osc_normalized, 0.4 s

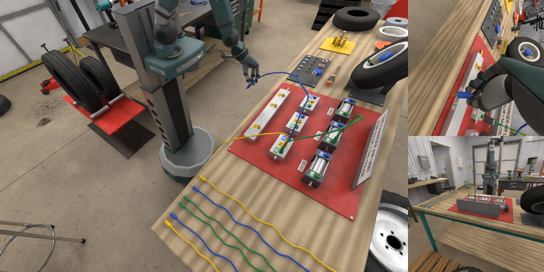R 455 152 999, 39 -37 -84, 40 89 -21, 2, tips 12 35 124, 26 53 126, 7 53 125. Base. Camera 806 -578 1570, -45 44 -78, 77 63 -8

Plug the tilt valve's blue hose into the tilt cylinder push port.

[0.335, -0.006, 0.489, 0.116, -0.307, -0.072, 1.00, 0.000, 0.000, 0.000, 0.000, 0.000, 0.000, 0.000, 0.000, 0.000, 0.000, 0.000, 0.000]
